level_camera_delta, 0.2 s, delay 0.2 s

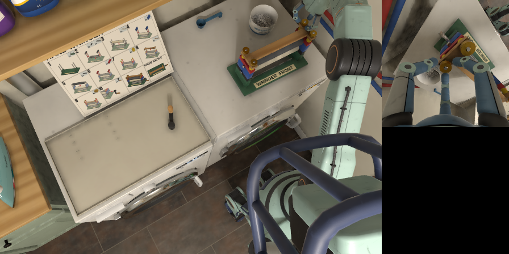R 432 925 697, -1 100 -1, -74 -1 -67, 34, tips 0 -26 146, 22 12 147, -22 12 146. Base. Camera 1125, 0 96 29, 100 0 0

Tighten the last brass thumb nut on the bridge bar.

R500501500500500500474t500510498i488493497m511494497 B500500500
